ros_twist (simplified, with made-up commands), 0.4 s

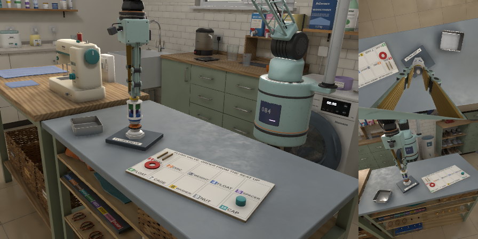R 926 -82 207, 0 0 -100, -30 -95 0, 32. Camera 1530 843 477, -63 -70 -33, -75 66 3

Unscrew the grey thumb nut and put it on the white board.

twist: {linear: {x: 0.000, y: 0.000, z: 0.000}, angular: {x: 0.00, y: 0.00, z: 1.51}}
gripper: {position: 0.000}
